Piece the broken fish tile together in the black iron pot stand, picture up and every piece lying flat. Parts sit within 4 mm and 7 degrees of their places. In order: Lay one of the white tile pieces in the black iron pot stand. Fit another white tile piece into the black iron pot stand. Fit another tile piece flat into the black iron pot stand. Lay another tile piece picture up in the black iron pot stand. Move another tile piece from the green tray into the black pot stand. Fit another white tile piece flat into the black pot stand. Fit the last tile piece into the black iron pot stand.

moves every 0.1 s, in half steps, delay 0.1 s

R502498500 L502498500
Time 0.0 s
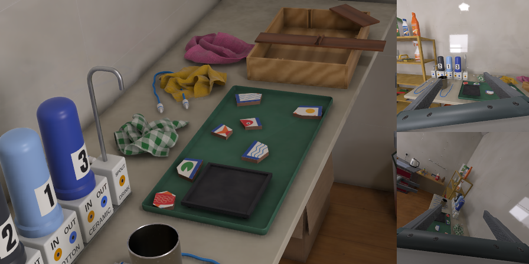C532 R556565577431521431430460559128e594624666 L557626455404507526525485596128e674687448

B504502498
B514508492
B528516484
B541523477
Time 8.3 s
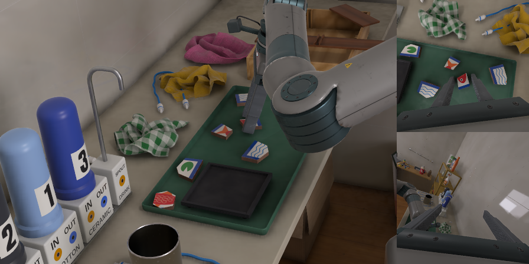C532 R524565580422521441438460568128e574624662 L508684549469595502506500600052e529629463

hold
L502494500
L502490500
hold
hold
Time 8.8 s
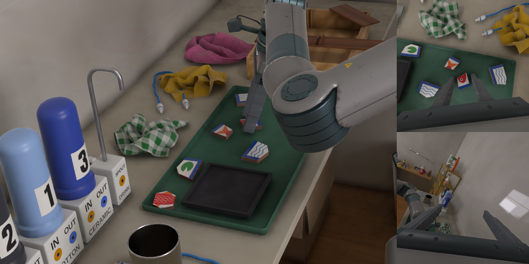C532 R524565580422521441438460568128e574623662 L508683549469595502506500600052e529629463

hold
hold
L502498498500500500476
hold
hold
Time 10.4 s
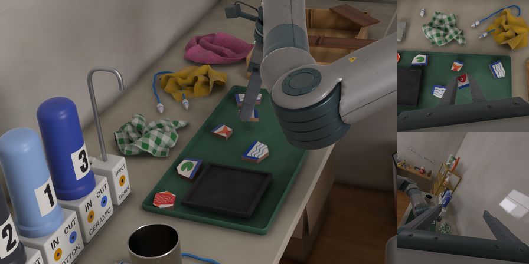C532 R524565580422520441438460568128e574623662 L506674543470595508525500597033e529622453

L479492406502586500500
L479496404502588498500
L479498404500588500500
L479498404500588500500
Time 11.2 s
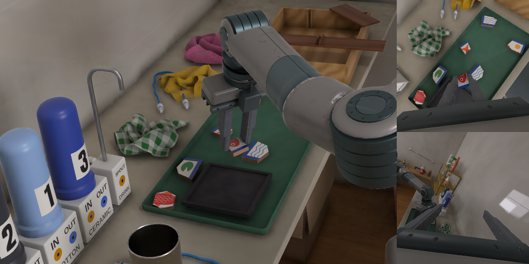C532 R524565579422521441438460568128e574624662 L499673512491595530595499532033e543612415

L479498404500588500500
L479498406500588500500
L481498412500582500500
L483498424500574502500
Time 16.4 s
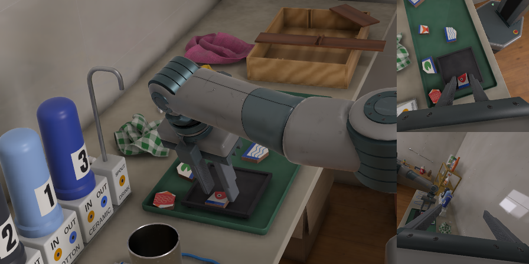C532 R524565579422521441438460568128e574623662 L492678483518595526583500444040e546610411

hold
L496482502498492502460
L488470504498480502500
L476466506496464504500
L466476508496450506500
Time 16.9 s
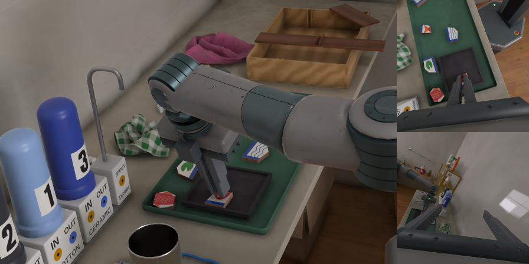C532 R524565579422521441438460568128e574623662 L491676483516595526585500447000e546609411

L458486510498436508500
L452492513502428510500
L448494511504422508500
L448496511508422508500
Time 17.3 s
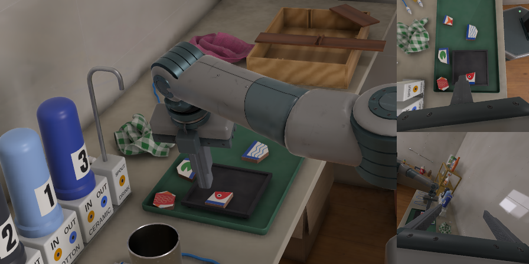C532 R524565579422521441438460568128e574623662 L484674484504596528598503478000e546608409

L448498511512422508500
L448498511514422508500
L448498513518422508500
L448498513522424506500
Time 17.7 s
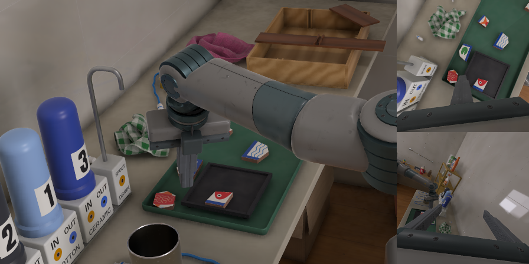C532 R524565579422521441438460568128e574623662 L475674486486594531597506523000e548609408

L452504511524430506500
L458508508522438504500e504514500
L466512508518452504500e504516502
L478518506514466504500e502518504
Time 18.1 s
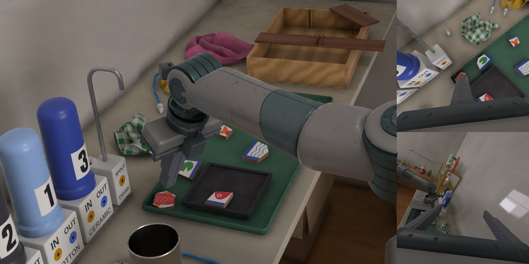C532 R524565579422521441438460568128e574623662 L467674488470589533579504561000e549612407

L488518504e502516504
L496516502504492502500
hold
L502504500
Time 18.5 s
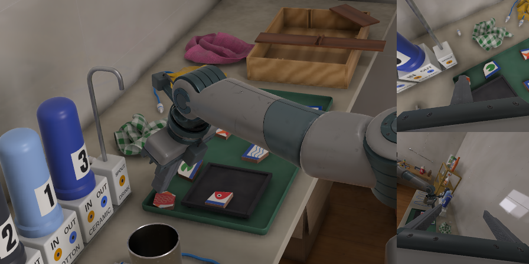C532 R524565579422521441438460568128e574623662 L464677488464587534569500572000e550614407

hold
hold
hold
L502502502
L502508502
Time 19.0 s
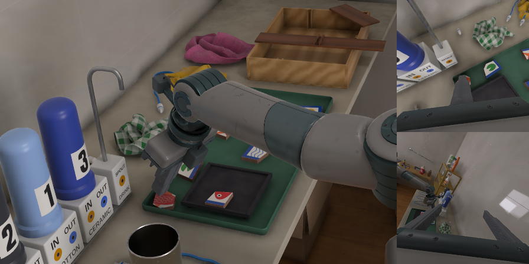C532 R524565579422521441438460568128e574623662 L464678488464587534569500573000e550614407

L502512502
L502514502
L502512500
L502510500
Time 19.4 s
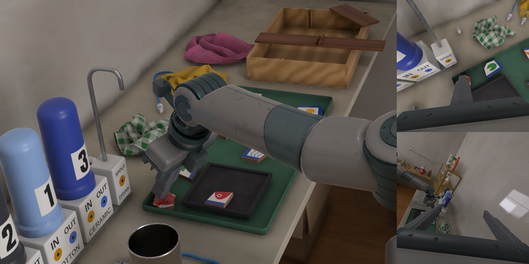C532 R524565579422521441438460568128e574623662 L464680489464587534569500572000e550615407

L502506500
L502504502
L506502506
L510502512
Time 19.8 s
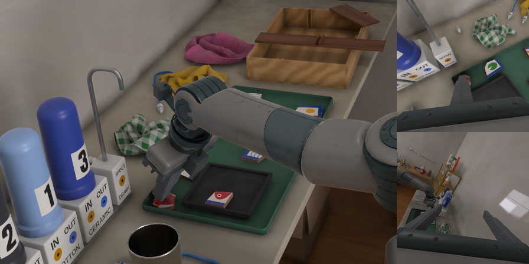C532 R524565579422521441438460568128e574623662 L464682489464587534569500573000e550616408

L518502520
L522502526
L522502526
L520502522
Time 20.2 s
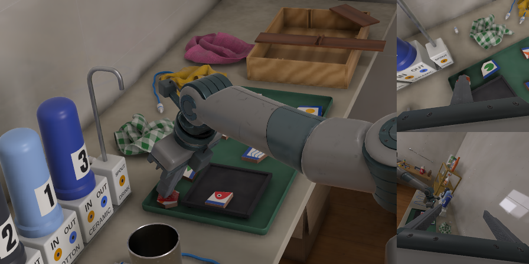C532 R524565579422521441438460568128e574624662 L466682491463587534569501573000e550616408

L514498514
L508494508
L504488504
L502482502
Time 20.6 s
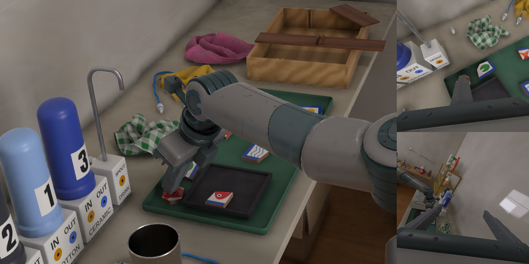C532 R524565579422521441438460568128e574624662 L468681494464587534569501573000e550617408

L502482502
hold
hold
hold
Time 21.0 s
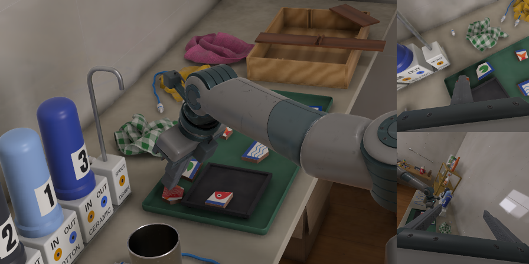C532 R524565579422521441438460568128e574623662 L468679494464587534569500572000e550616408

L502492498494498492540
L504488496486496484540
L504484494482496478540
L504488496480496480515
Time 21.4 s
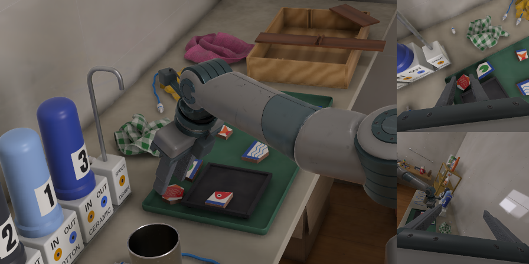C532 R524565579422521441439460568128e574623662 L468678493468590530568500573052e548615410

L504496494486496486500
L504502498
L502504498
hold
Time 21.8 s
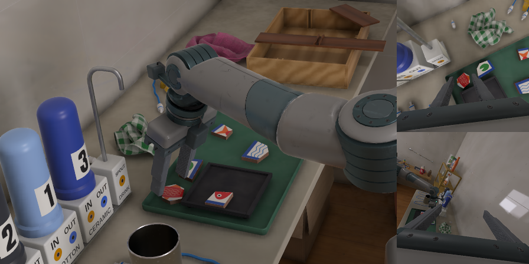C532 R524565579422521441438460568128e574623662 L468678493475594523567500575055e544612415

hold
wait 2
L502504500500502500500
L502512500500504500500
L502518500
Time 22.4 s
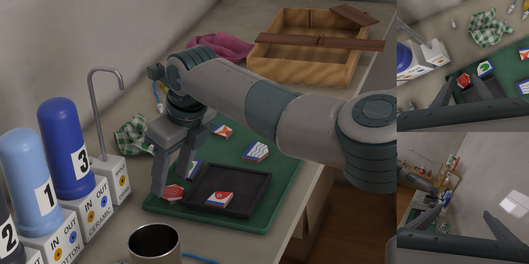C532 R524565579422521441438460568128e574623662 L468679493475594522567500575055e543613415

L502518500500504500500
L502514502
L502510502
hold
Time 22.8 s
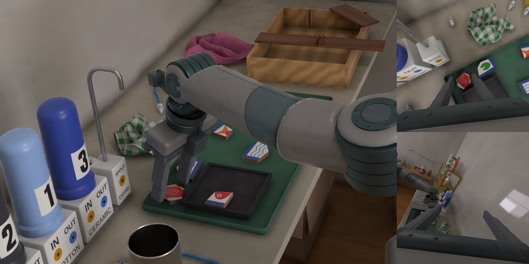C532 R524565579422521441438460568128e574623662 L468682493475594523568500573055e544614415

L502502500
hold
hold
hold
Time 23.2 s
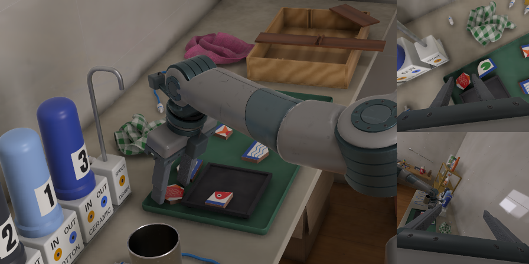C532 R524565579422521441438460568128e574623662 L468683493475594523568500573055e544615415

L502498500500500500482
hold
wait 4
L502484500
L502470500500498500500
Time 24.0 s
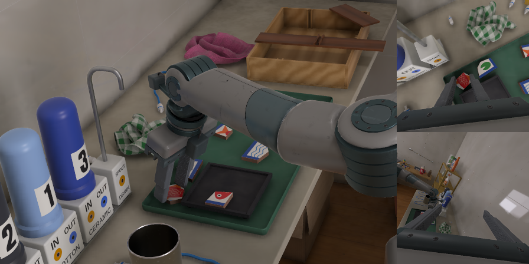C532 R524565579422521441438460568128e574623662 L468683493475594523568500573042e544615415

L508452500500488500500
L516448500500476500500
L528452498500456500500
L538462496500440500500
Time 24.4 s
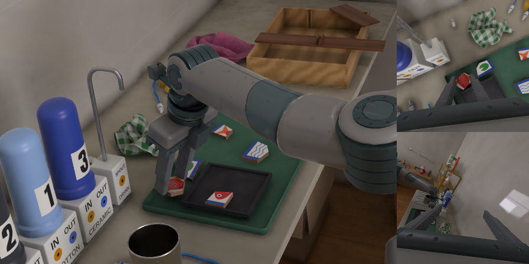C532 R524565579422521441438460568128e574623662 L469677493474594522564500577042e544612414

L548474493500422500500e498494500
L554484491500412500500
L558492491500406500500
L560496491500404500500
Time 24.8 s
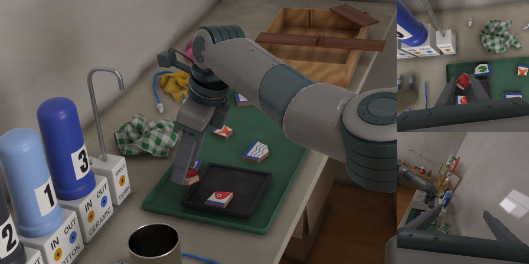C532 R524565579422521441438460568128e574623662 L476672492468594510529500596042e544611413

L560498493498404500500
L560498493498404500500
L554498493498410500500
L548498493500420500500e478514540
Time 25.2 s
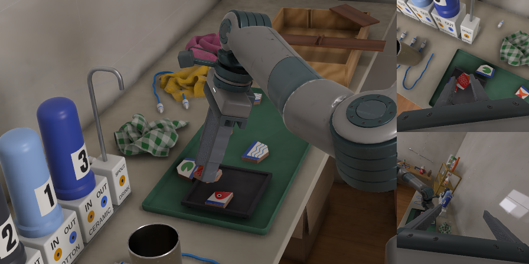C532 R524565579422521441438460568128e574623662 L486672490467594491475500597042e542614418

L540506496500438500500e482502530
L530512496500456500500e486490518
L518518498500474500500e490492514
L508516498
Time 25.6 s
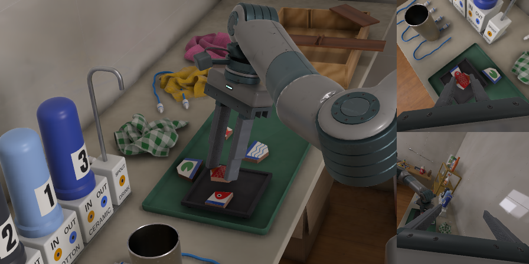C532 R524565580422521441438460568128e574623662 L493673489473594479439500579042e539615423

L504514500
L502512500
L502508500
L502504500
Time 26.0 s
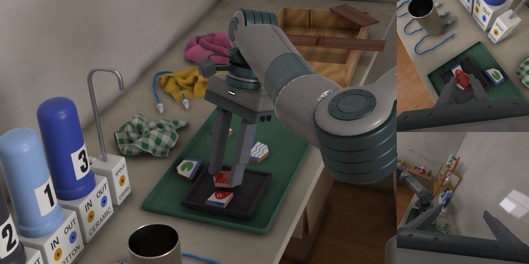C532 R524565579422521441438460568128e574623662 L494676489474594478435500576042e538615424

hold
hold
hold
L500502500
L502508502500502500500
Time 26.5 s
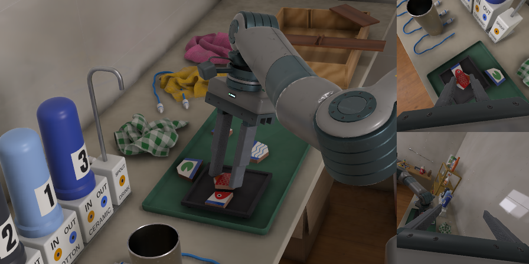C532 R524565580422521441438460568128e574623662 L494677489474594478435500576042e539616424

L502512502
L502514502
L500512500
L502510498
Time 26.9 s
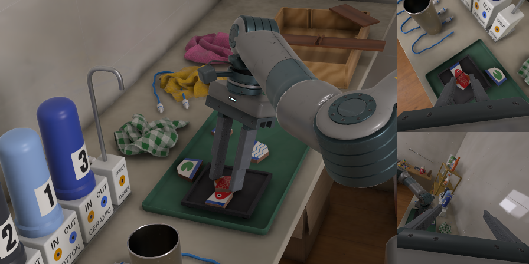C532 R524565580422521441438460568128e574623662 L494679489474594478436500577042e539617424

L502504498
hold
hold
L502498500500500500510
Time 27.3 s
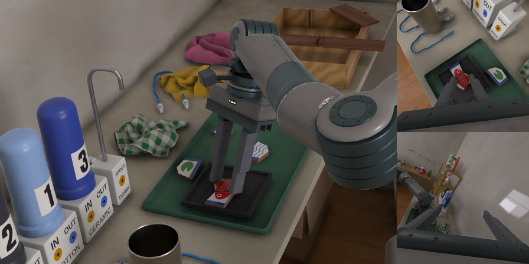C532 R524565579422521441438460568128e574623662 L494680489474594478436500577042e539617424

L502498500500500500507
hold
L502492500
L502486500
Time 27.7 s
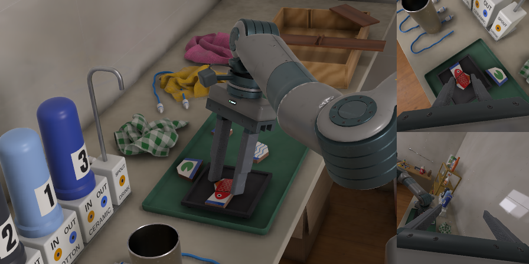C532 R524565580422521441438460568128e574623662 L494680489474594478436500577049e539617424

L500484500
hold
hold
L502498500
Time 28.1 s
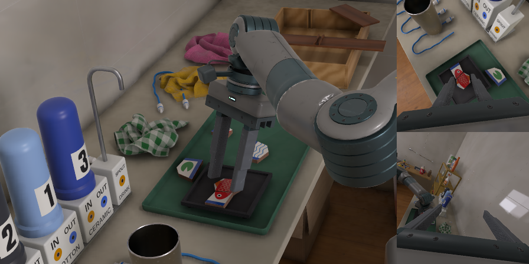C532 R524565580422521441438460568128e574623662 L493678489474594478436500577049e539617424

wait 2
L496480508500508496524
L488464516500520490500
L476460530500538482500
L468470540500552476500
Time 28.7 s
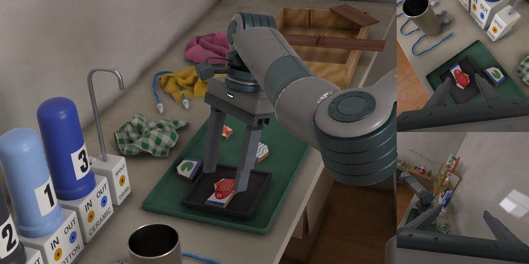C532 R524565579422521441438460568128e574623662 L493676490475595479439501579073e538615424

L461484550502566472500
L455490557504574470500
L453496563506580470500
L453502563508582472500
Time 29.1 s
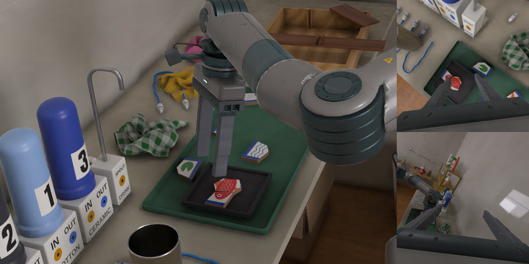C532 R524565580422521441439460568128e574623662 L486673498484598487470508595073e534611430

L455514559510578476500
L459524550512570480500
L470530538510554486500
L480528528508540492500
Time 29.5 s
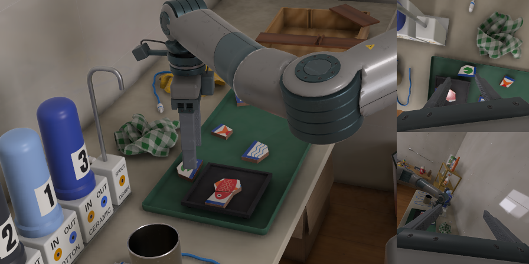C532 R524565580422521441439460568128e574623662 L479674508496600496515505599073e529610440

L490522514506522496500
L496516506
hold
L500504500
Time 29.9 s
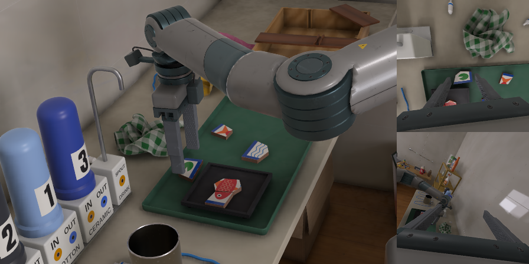C532 R524565580422521441438460568128e574623662 L476679511501600500533500595073e528612444

hold
hold
hold
L502504500
L502510498
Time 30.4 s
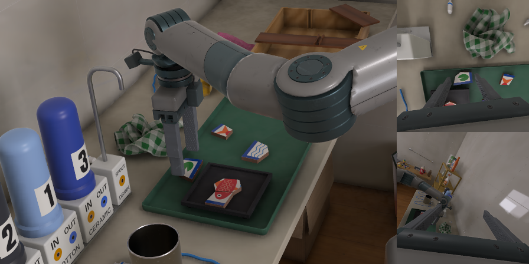C532 R524565580422521441438460568128e574623662 L476680511500600500533500595073e528612444

L502516498
L502518498
L502516500
L502510500
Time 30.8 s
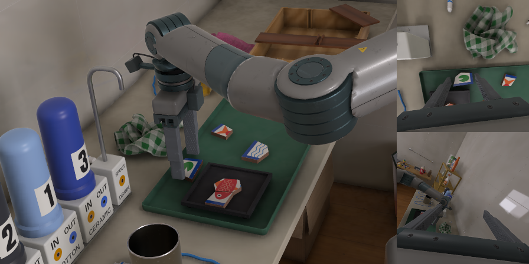C532 R524565580422521441438460568128e574623662 L476682511500600500533500595073e529613444

L502504500
L502500500
hold
hold
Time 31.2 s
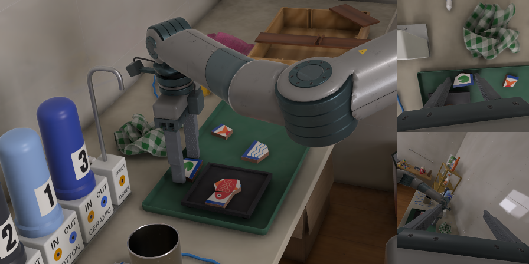C532 R524565580422521441438460568128e574623662 L476684511500600500533500595073e529614444

L502498500500500500483
hold
hold
hold
hold
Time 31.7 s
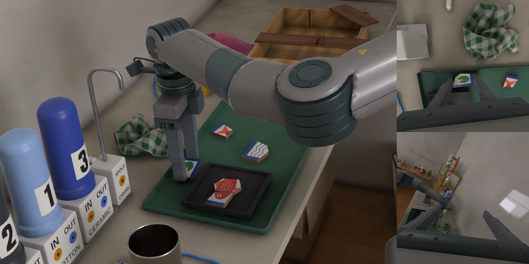C532 R524565580422521441438460568128e574623662 L476684511500600500533500595061e529614445

L502498500500500500495
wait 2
L502484500
L502470500500502500500
L504454498500510500500
L508448494500524500500
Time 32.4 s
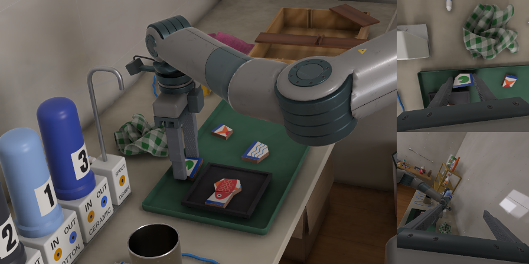C532 R524565580422521441438460568128e574623662 L476682511500600500533500594060e529613444

L514452490500542500500
L518462488500558500500
L522476486500574500500
L524486484500582500500
